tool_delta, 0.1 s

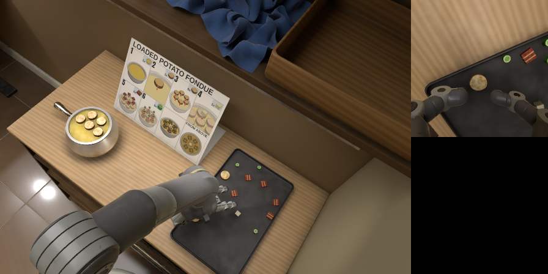R 57 1076 321, 4 100 2, 88 -4 47, 33, tips 0 -29 158, 30 125 157, 0 27 161, -30 125 157. Base. Camera 1923, 7 87 50, 100 -8 0

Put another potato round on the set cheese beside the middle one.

R500500502499500500500t500500500i500500500m500500500r500500500 B500500500
